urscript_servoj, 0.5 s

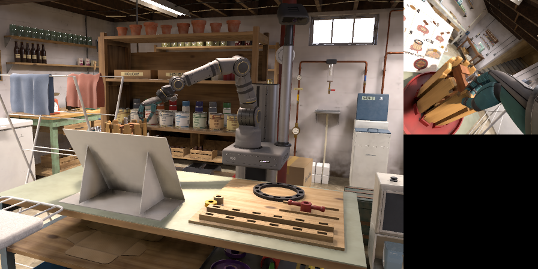R joints 6 16 -45 101 6 19 5, 420 -386 264, 9 -19 -98, 57 -80 21, 8, tips 13 30 104, 20 50 104, 6 51 105. Torso joints 584. Base. Camera 1755 427 461, -91 -37 -17, -38 93 1
servoj([0.1014, 0.2712, -0.7838, 1.7665, 0.0963, 0.3297, 0.0870])
rq_move(231)
set_thumb([0.013, 0.030, 0.104])
set_index([0.020, 0.050, 0.104])
set_middle([0.006, 0.051, 0.105])
set_torso([0.584])
set_base([0.000, 0.000, 0.0000])

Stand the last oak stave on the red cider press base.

servoj([0.1248, 0.2891, -0.7592, 1.7921, 0.1195, 0.2871, 0.0719])
rq_move(255)
set_thumb([0.013, 0.033, 0.103])
set_index([0.020, 0.049, 0.103])
set_middle([0.006, 0.049, 0.104])
